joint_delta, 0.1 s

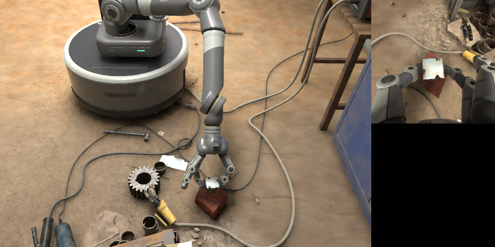R joints -73 74 -50 88 69 13 81, 708 384 119, 67 0 -74, 0 -100 0, 45, tips 0 -36 175, 30 99 175, 0 32 178, -30 94 176. Torso joints 82. Camera 1408 290 1097, -72 0 -70, -1 100 1

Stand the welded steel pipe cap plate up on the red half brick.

R508506513491499484508486t500506499i500500500m500489497r500501500
